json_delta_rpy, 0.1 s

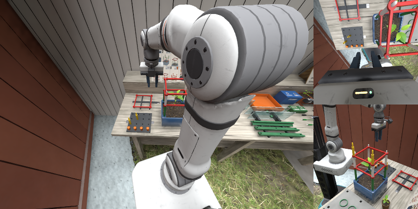R 457 1 374, -1 0 -100, -33 -94 1, 31. Base. Head -18 48. Camera -1 126 735, 64 -21 -74, -31 -95 0

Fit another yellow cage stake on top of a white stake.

{"arm": {"position": {"x": 8.2, "y": 15.5, "z": -14.8}}}
